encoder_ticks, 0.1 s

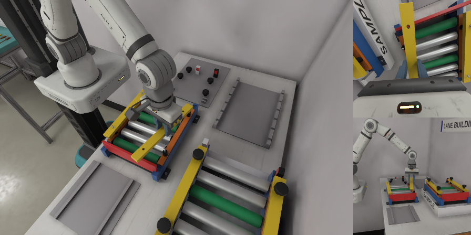R joints 12 26 104 -1 51 -92, 568 -105 1004, -1 -1 -100, -99 16 0, 25. Torso joints 522. Base. Camera 797 -386 1501, -34 53 -78, 86 51 -3
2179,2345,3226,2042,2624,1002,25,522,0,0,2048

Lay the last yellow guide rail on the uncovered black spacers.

2129,2359,3220,2049,2614,945,0,522,0,0,2048
